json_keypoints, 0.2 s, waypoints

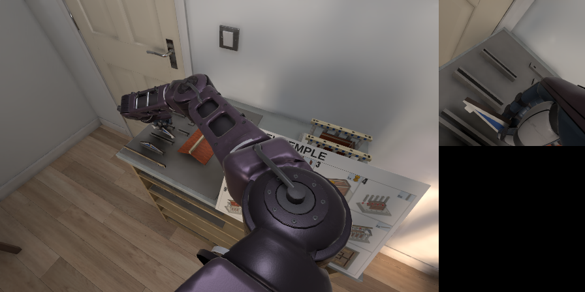R 589 -393 70, 2 2 -100, 7 -100 -2, 4, tips 13 31 105, 20 47 105, 6 47 106, -9 34 53, -18 33 49. Base. Head -56 50. Camera 95 -66 615, 35 -53 -77, -83 -56 0
{"arm": {"points": [586.4, -395.6, 190.0, 587.7, -381.7, 70.3, 589.4, -405.3, 69.9], "thumb": [12.9, 30.8, 104.8], "index": [19.7, 47.3, 105.5], "middle": [5.6, 46.8, 105.8], "ring": [-8.7, 33.6, 53.5], "little": [-18.1, 32.8, 48.5]}, "base": [0.0, 0.0, 0.000], "head": [-0.981, 0.877]}

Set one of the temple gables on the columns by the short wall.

{"arm": {"points": [544.6, -436.7, 211.7, 550.8, -415.4, 93.3, 550.4, -435.3, 91.4], "thumb": [12.9, 34.4, 103.7], "index": [19.3, 45.7, 104.8], "middle": [5.3, 45.1, 105.1], "ring": [-8.8, 33.8, 53.8], "little": [-17.9, 32.8, 49.0]}, "head": [-0.978, 0.876]}
